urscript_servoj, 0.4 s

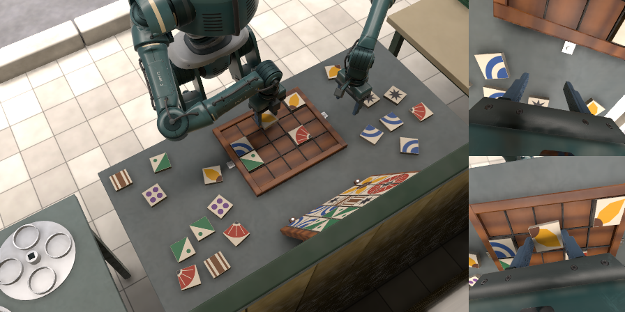R joints 63 17 -80 112 67 -100 84, 340 -6 61, 0 0 -100, -11 99 0, 55. L joints 90 54 -108 107 -96 73 -33, 433 251 53, 1 0 -100, -100 -5 -1, 70. Torso joints 422. Base. Camera 1005 -477 1220, -44 23 -87, 51 86 -3
servoj([1.1059, 0.3044, -1.4015, 1.9479, 1.1614, -1.7465, 1.4636]) # right
rq_move(127) # right
servoj([1.5687, 0.9497, -1.8778, 1.8734, -1.6713, 1.2740, -0.5837]) # left
rq_move(93) # left
set_torso([0.422])
set_base([0.000, 0.000, 0.0000])

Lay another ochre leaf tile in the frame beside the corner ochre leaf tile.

servoj([1.1284, -0.0075, -1.4051, 1.5846, 1.1216, -1.7223, 1.4858]) # right
rq_move(146) # right
servoj([1.5598, 1.1131, -1.8873, 1.8291, -1.6717, 1.2537, -0.7656]) # left
set_torso([0.423])
set_base([0.000, 0.000, 0.0001])
